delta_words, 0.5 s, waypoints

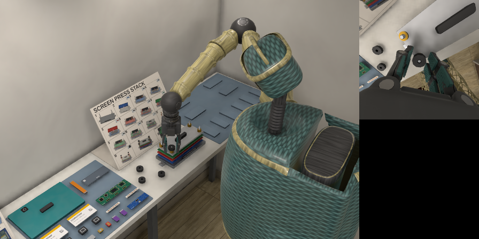R -24 1204 1438, 1 100 0, 100 -1 0, 39. Base. Camera 1306, 1 59 81, 100 -1 0

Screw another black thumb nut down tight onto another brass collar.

R left 3 up 46 near 4 ccw 9 open 5 B500500500
